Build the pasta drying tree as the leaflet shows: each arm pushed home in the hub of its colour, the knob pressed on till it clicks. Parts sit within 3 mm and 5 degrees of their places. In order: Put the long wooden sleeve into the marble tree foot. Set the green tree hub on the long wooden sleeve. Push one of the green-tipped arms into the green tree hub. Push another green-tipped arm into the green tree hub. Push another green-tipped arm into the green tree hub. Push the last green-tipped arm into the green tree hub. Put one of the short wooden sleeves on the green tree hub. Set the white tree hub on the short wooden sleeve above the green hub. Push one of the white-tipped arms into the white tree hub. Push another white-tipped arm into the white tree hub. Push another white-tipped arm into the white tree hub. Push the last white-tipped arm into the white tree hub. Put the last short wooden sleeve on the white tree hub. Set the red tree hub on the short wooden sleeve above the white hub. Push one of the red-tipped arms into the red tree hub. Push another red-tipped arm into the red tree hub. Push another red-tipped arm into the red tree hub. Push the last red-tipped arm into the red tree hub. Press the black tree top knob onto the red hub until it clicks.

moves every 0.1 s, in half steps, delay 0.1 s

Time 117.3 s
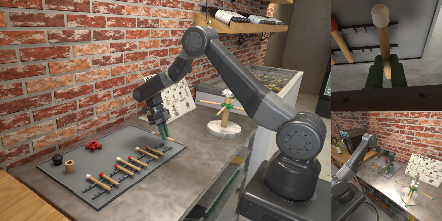C521 R509631500535591475558500581011e533516462

hold
R513488501502510503500
R526476506506520505500
R549462514509534509500
R570452518509544509500
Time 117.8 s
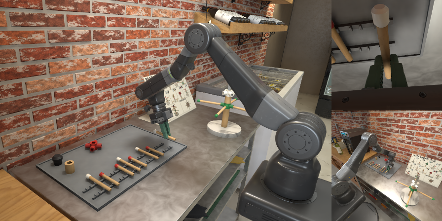C521 R511628501531592475564499577011e536513462

R591444523507552507500
R602442525508556504500
R607442528505558504500
R610442529504558502500
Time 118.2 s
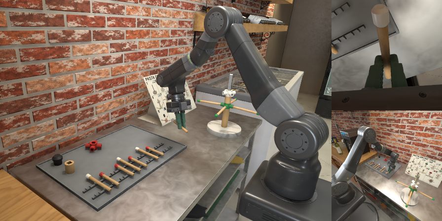C521 R529618506516595472588500548011e553499463

R610444529501556502500
R608446530500556500500
R611450533498556501500
R612454535500558503500
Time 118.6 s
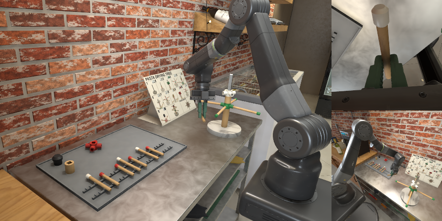C521 R553606513501595470600501507011e573489464

R613460537501558504500
R613466539502560506500
R613474544500560507500
R611478551500560507500
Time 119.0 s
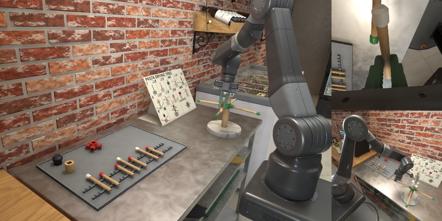C521 R580597523482595474591505458011e594484465

R606482561501556504500
R602484572501552502500
R592486586502546499500
R578488597498542497500
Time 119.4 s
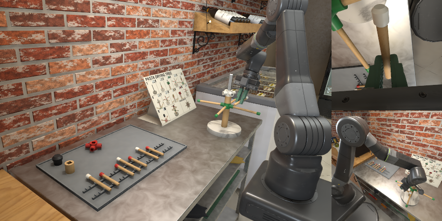C521 R600593535471594482569508428011e604486469

R557488602495540496500
R537490599492540499500
R514492581491538504500
R495494558491534509500
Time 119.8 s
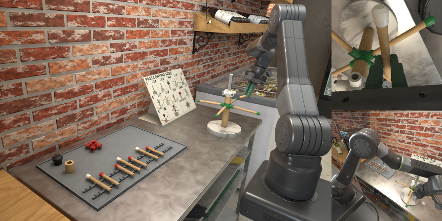C521 R613591557468594488544503410011e611496482

R487494534493524510500
R489496515496516508500
R495498506499508506500
hold
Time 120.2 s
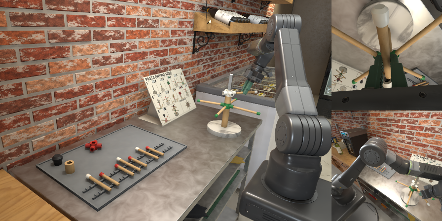C521 R612590566460591489526500403011e613503488

hold
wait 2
R499498496
R496498495
hold
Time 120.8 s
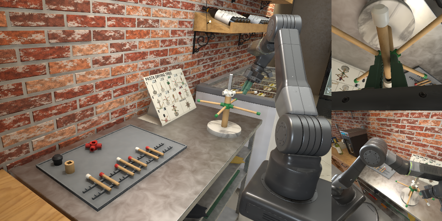C521 R612590566459591489525500403011e613503488

hold
hold
R495498496
R488498494
R484496495
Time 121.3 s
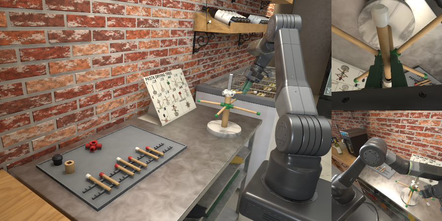C521 R611590566459591489525500403011e612502487

R483496493
R483498493
R484498492
R487498492
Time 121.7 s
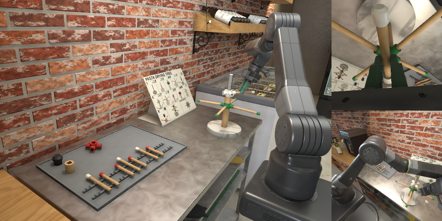C521 R607590565459591489525500403011e610501486

R491498494
R495498496
hold
hold
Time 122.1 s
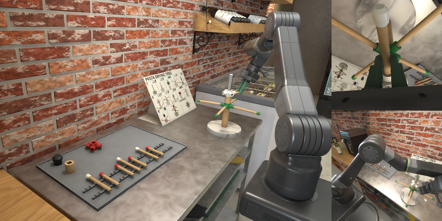C521 R606590565459591490525500403011e610501486

R498498497500500500515
hold
hold
hold
hold
